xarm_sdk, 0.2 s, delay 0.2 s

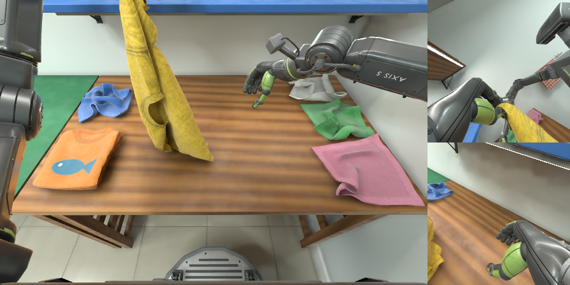R 539 -113 149, -7 37 -93, 98 20 1, 55, tips 15 12 124, 21 82 125, 4 82 125, -12 82 121, -28 84 109. L 475 125 410, -24 -71 -66, 21 63 -75, 0, tips 15 -39 125, 22 -52 126, 6 -48 125, -12 -47 122, -28 -87 110. Base. Head 0 52. Camera 99 0 488, 62 0 -78, 0 -100 0
right.set_servo_cartesian([539.0, -112.5, 148.9, 179.6, -22.0, 101.6])
right.set_gripper_position(491)
right.move_thumb(15.0, 11.7, 124.3)
right.move_index(20.9, 82.0, 125.1)
right.move_middle(3.9, 82.3, 125.4)
right.move_ring(-12.3, 82.4, 121.5)
right.move_little(-27.6, 84.0, 109.5)
left.set_servo_cartesian([474.8, 124.9, 409.5, -131.5, 0.0, 161.3])
left.set_gripper_position(0)
left.move_thumb(15.4, -39.3, 124.6)
left.move_index(21.6, -52.2, 126.2)
left.move_middle(5.6, -48.0, 124.9)
left.move_ring(-12.3, -46.8, 121.9)
left.move_little(-28.0, -86.6, 110.0)
base.move(0.0, 0.0, 0.0)
head.move(-0.1, 51.5)

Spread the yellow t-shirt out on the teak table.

right.set_servo_cartesian([539.5, -114.0, 151.2, 179.6, -17.2, 100.4])
right.set_gripper_position(496)
right.move_thumb(14.9, 11.7, 124.2)
right.move_index(21.0, 82.1, 125.6)
right.move_middle(4.0, 82.6, 125.1)
right.move_ring(-12.3, 82.5, 121.4)
right.move_little(-27.9, 83.2, 109.8)
left.set_servo_cartesian([450.4, 163.3, 355.5, -132.2, -0.3, 162.4])
left.move_thumb(21.0, -80.5, 99.8)
left.move_index(18.2, -24.6, 112.0)
left.move_middle(5.6, -37.3, 118.5)
left.move_ring(-12.4, -47.0, 122.0)
left.move_little(-27.9, -88.5, 109.0)
head.move(0.1, 51.5)
